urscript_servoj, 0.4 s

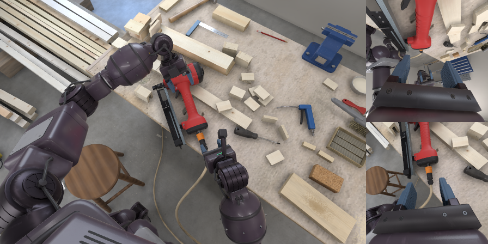R joints 48 20 -29 120 -150 76 -1, 600 31 164, 40 61 -68, 83 -55 0, 52. L joints 63 52 -18 79 -88 93 -109, 740 272 179, -11 -59 -80, 74 -59 33, 70. Torso joints 117. Camera 374 -33 916, 30 25 -92, 61 -79 -2
servoj([0.8312, 0.3520, -0.5060, 2.0979, -2.6106, 1.3242, -0.0199]) # right
rq_move(113) # right
servoj([1.1043, 0.9038, -0.3170, 1.3849, -1.5440, 1.6238, -1.9012]) # left
rq_move(65) # left
set_torso([0.117])

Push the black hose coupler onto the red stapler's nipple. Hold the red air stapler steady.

halt
